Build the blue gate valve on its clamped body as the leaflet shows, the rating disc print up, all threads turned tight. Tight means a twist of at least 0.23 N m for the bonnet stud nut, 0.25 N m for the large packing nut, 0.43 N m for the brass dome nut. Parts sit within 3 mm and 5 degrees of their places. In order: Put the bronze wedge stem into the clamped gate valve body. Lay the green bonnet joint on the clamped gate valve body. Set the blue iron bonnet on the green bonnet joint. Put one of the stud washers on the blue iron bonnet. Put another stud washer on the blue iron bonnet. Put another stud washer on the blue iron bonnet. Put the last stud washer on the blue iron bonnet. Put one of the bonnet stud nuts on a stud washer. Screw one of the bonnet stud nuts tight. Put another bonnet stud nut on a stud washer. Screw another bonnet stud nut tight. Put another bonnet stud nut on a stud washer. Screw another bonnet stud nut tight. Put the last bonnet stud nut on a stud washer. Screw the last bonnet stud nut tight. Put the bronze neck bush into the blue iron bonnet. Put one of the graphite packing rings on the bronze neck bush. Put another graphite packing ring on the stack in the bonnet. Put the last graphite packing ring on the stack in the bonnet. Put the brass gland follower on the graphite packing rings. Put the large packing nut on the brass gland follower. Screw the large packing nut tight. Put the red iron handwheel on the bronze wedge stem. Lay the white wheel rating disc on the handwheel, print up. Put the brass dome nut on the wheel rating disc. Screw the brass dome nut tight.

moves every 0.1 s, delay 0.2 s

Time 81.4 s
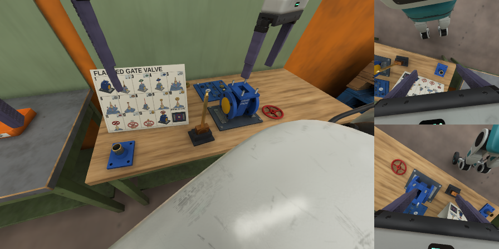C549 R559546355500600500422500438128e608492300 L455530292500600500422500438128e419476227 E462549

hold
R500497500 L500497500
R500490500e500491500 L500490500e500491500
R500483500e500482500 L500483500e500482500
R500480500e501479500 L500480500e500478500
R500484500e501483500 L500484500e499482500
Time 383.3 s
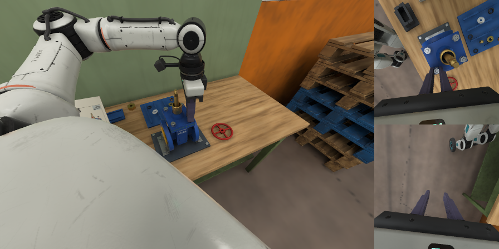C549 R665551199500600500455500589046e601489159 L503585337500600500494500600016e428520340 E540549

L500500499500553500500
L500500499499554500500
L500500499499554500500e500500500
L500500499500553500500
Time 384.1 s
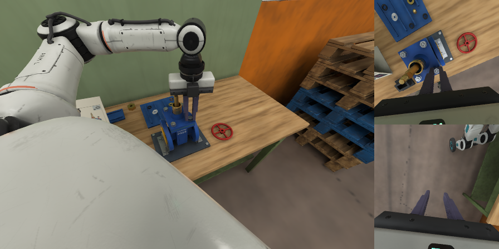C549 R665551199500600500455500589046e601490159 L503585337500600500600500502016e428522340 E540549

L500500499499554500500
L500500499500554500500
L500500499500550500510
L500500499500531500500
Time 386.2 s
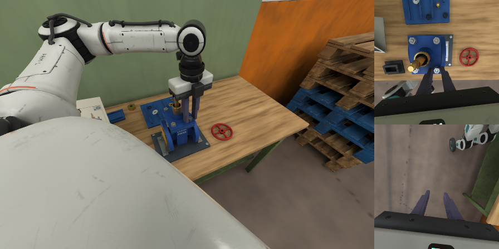C549 R665551199500600500455500589046e601490159 L503586337500600500578500562026e428521340 E540549

L500500500500446500500e500495499
L500500500500446500500
L500500500500447500500
L500500500500447500500
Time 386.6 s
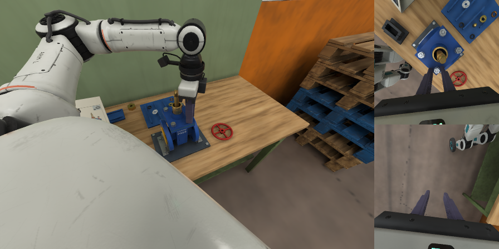C549 R665551199500600500455500589046e601490159 L503585337500600500509500600026e428520340 E540549

L500500500500447500500
L500500500500447500500e500494499
L500500500500446500500
L500499500500446500500
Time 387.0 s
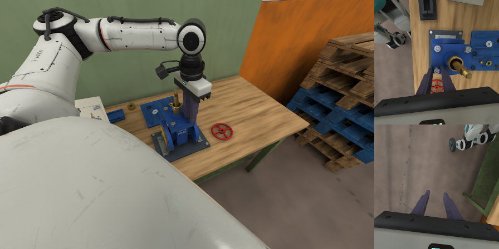C549 R665551199500600500455500589046e601489159 L503585337500600500435500576026e428520339 E540549

L500500500500447500500
L500500500500447500500
L500500500500446500500e499496499
L500500500500446500500
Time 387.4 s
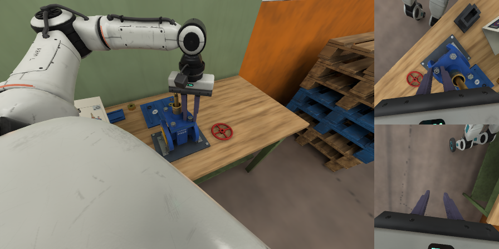C549 R665551199500600500455500589046e601490159 L503585337499600500400499506026e429518339 E540549

L500500500500450500500
L500500500500469500500
hold
hold
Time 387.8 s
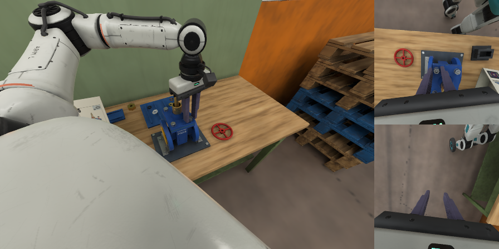C549 R665551199500600500455500589046e601490159 L503585337499600500425499433026e429517339 E540549

L500500500500500499486
hold
hold
hold
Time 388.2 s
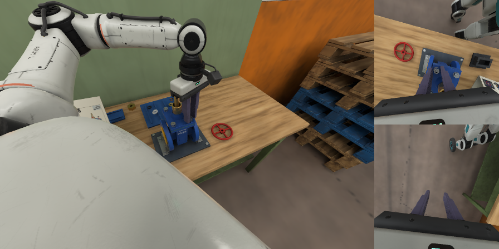C549 R665551199500600500455500589046e601490159 L503585337500600500432500426026e428517339 E540549

hold
hold
L500500500500504501495
L500500500500522501500e501497500
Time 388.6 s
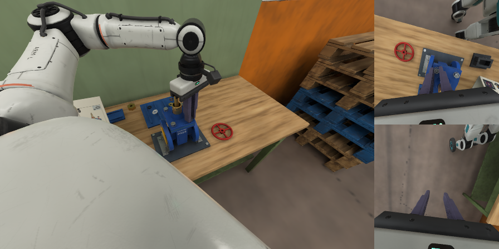C549 R665551199500600500455500589046e601489159 L503585337500600500432500426016e428517339 E540549

L500500500500542500500
L500500500500552500500
L500500500500553500500
L500500500500553500500e500500500
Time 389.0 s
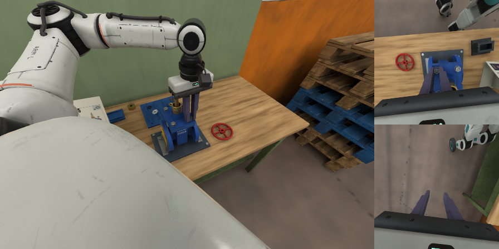C549 R665551199500600500455500589046e601489159 L503585337500600500408500461016e428517339 E540549

L500500500500554500500
L500500500500554500500
L500500500500553500500
L500500500500553500500e500500500
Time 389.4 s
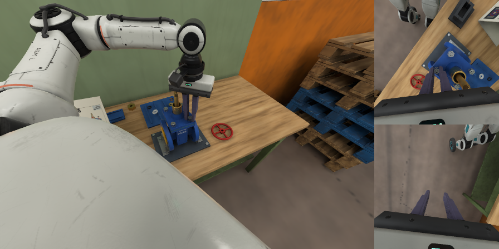C549 R665551199500600500455500589046e601489159 L503585337500600500408500540016e428518339 E540549

L500500500500554500500
L500500500500554500500
L500500499500553500500
L500500499500553500500
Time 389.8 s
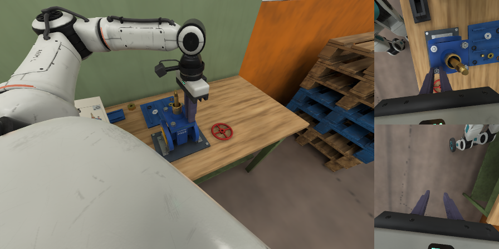C549 R665551199500600500455500589046e601490159 L503586337500600500465500594016e428519339 E540549

L500500499500554500500e501500500
L500500499500554500500
L500500499500553500500
L500500499500553500500
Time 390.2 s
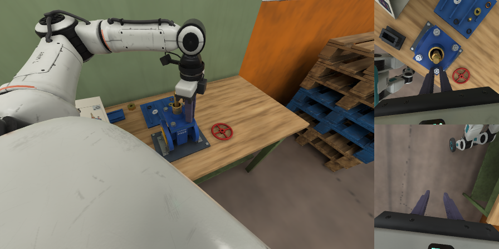C549 R665551199500600500455500589046e601490159 L503586337500600500534500594016e428521340 E540549

L500500499500554501500e501502501
L500500499500554501500
L500500499499553500500e501500500
L500500499499553500500
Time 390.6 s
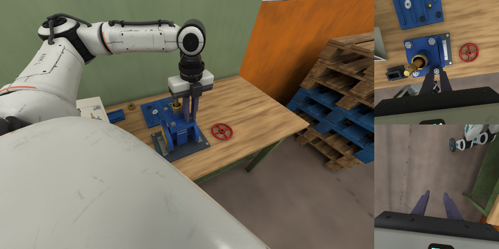C549 R665551199500600500455500589046e601490159 L503586337500600501595500532016e428522340 E540549

L500500499500554500500
L500500499500554500500
L500500499500553500500e500500500
L500500499500553500500
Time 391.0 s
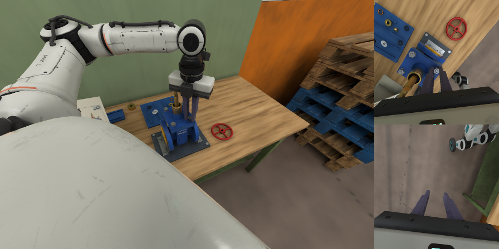C549 R665551199500600500455500589046e601490158 L503586337500600500588500453016e429523340 E540549

L500500499500550500510
L500500499500531500500
L500500499500511500500
hold
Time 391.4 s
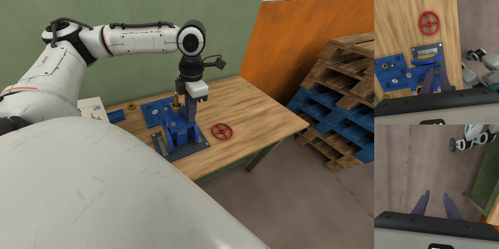C549 R665551199500600500455500589046e601490158 L503586337500600500534500406016e428524340 E540549

hold
hold
hold
hold
L500500501500478500500
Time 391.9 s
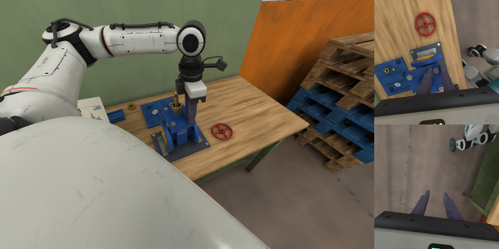C549 R665551199500600500455500589046e601490159 L503586337500600500530500405026e428524340 E540549

L500500501500455500500e500495499
L500500500500447500500
L500499499500447500500
L500500499500447500500
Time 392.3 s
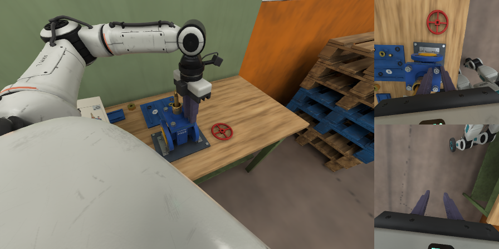C549 R665551199500600500455500589046e601489159 L503586337500600500567500426026e428523340 E540549

L500501500500446500500e500497500
L500500500500446500500
L500500500500447500500
L500500500500447500500e500496499
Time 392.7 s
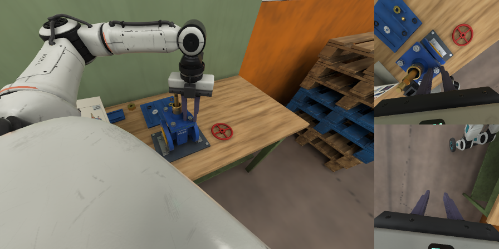C549 R665551199500600500455500589046e601490159 L503586337500600500600500497026e429523340 E540549

L500500500500446500500
L500499500500446500500
L500500500500447500500
L500500500500447500500
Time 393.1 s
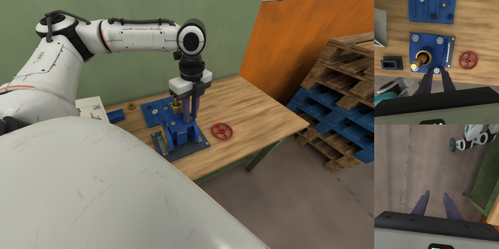C549 R665550199500600500455500589046e601489159 L503585337500600500571500570026e428521340 E540549

L500500500500446500500e500495499
L500500500500446500500
L500500500500447500500
L500500500500447500500
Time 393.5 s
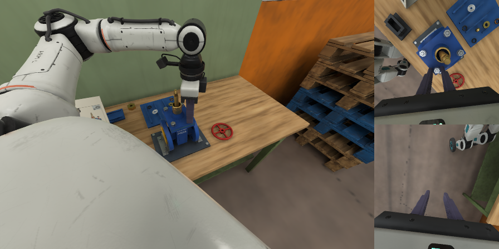C549 R665550199500600500455500589046e601489159 L503585337500600500499500600026e428520340 E540549

L500500500500446500500e501497500
L500500500500446500500
L500500500500447500500
L500500500500447500500e499496499
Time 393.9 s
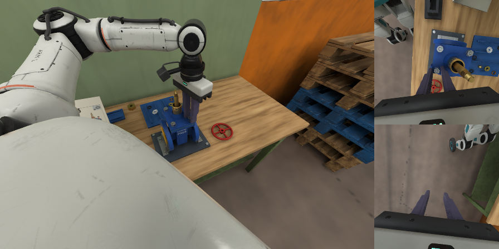C549 R665551199500600500455500589046e601490159 L503586337500600500427500568026e429520339 E540549

L500500500500447500500
L500500500500446500500
L500500500500446500500e498496499
L500500500500447500500
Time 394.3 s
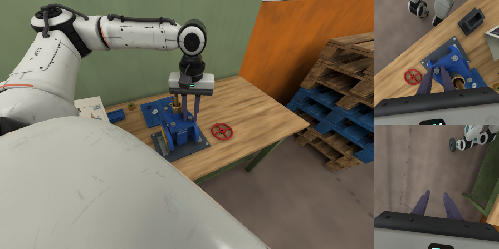C549 R665551199500600500455500589046e601490159 L503586337499600500400499495026e429518339 E540549

L500500500500450500500
L500500500500469500500
L500500500500489500500
hold
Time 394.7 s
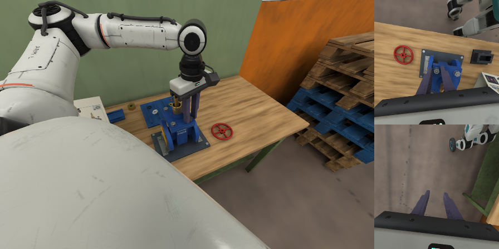C549 R665551199500600500455500589046e601489159 L503586337499600500430499429026e429517339 E540549

L500500500500500499486
hold
hold
hold
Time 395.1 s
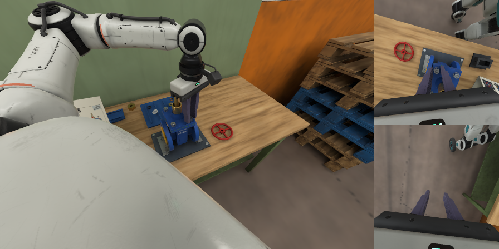C549 R665551199500600500455500589046e601489159 L503586337500600500433500426026e428517339 E540549

hold
hold
L500500500500504501495
L500500500500523501500
L500500500500542500500e500500500
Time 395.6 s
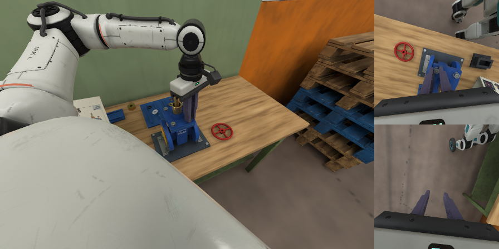C549 R665551199500600500455500589046e601489159 L503586337500600500432500426016e428517339 E540549

L500500500500551500500
L500500500500553500500
L500500500500554500500
L500500500500554500500e500500500
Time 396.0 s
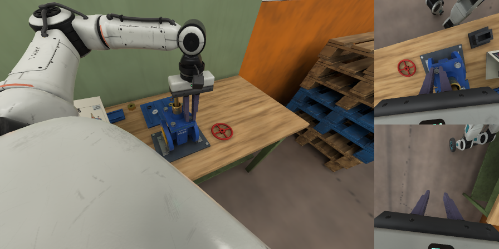C549 R665551199500600500455500589046e601489159 L503586337500600500402500480016e428518339 E540549

L500500500500554500500
L500500500500554500500
L500500500500553500500
L500500500500553500500e500500500
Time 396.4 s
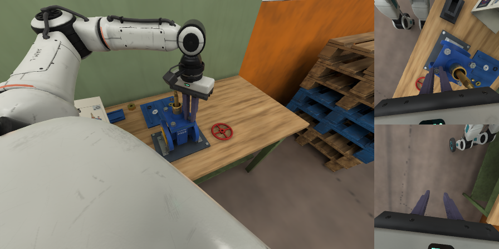C549 R665551199500600500455500589046e601490159 L503586337500600500418500557016e428519339 E540549

L500500500500554500500
L500500500500554500500
L501500500500553500500
L501500499500553500500e501500500
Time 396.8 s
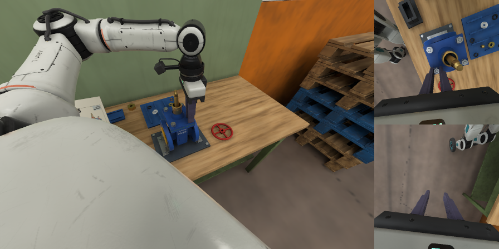C549 R665551199500600500455500589046e601490159 L503586337500600500484500599016e428520339 E540549

L500500499500554500500
L500500499500554500500
L500500499500554500500
L500500499500554500500e501500500
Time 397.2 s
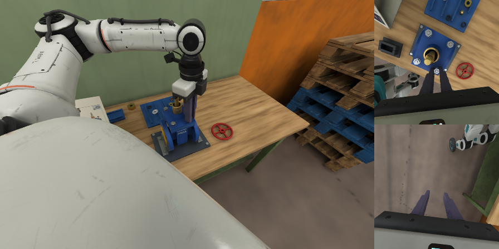C549 R665550199500600500455500589046e601489159 L503586337500600500552500586016e428520340 E540549

L500500499500553500500
L500500499500553500500
L500500499500554501500
L500500499500554501500e501501501
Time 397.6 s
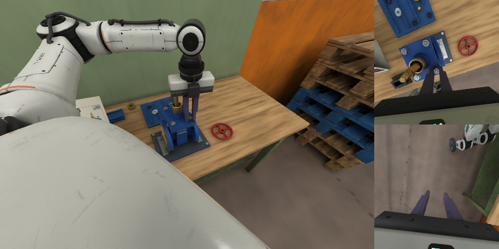C549 R665550199500600500455500589046e601489159 L503586337500600500599500512016e428521340 E540549

L500500499499553500500
L500500499499553500500
L500500499499554500500e500501500
L500500499500550500510
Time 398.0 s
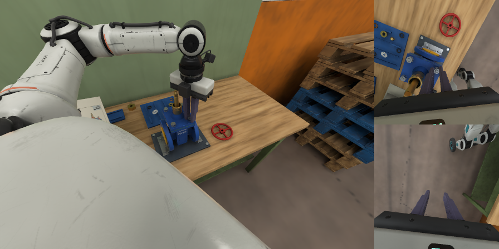C549 R665551199500600500455500589046e601490159 L503586337500600500578500437016e429523340 E540549

L500500499500531500500
L500500499499511500500
hold
hold
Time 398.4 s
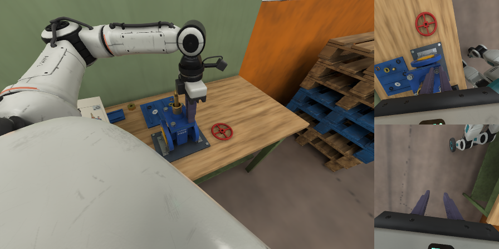C549 R665551199500600500455500589046e601490159 L504586337500600501530501405016e428524340 E540549

hold
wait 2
L500500500500481500500
L500500500500462500500
L499500500500454501500e501497500
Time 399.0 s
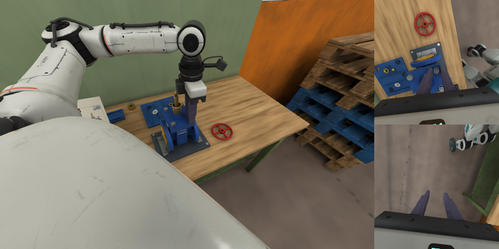C549 R665551199500600500455500589046e601490159 L504586337500600500530500405026e428524340 E540549

L499500500500453501500
L501500500501454500500
L501500500501454500500e500498500
L500500500500454500500
